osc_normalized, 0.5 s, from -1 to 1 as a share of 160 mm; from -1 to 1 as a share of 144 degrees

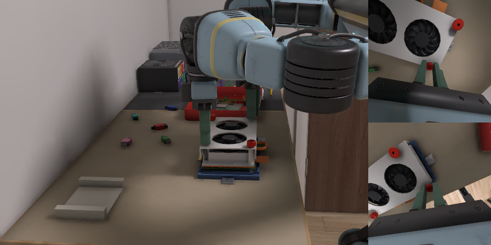R 419 -12 79, 0 0 -100, -40 -92 0, 16. L 533 146 79, 0 0 -100, 1 100 0, 16. Base. Camera 537 1069 409, 4 -95 -31, -100 -3 -4

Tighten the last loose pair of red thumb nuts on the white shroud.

[0.002, 0.000, -0.001, 0.001, 0.000, -0.414, 0.83, 0.000, 0.003, -0.001, 0.001, 0.002, -0.417, 0.83, 0.000, 0.000, 0.000]
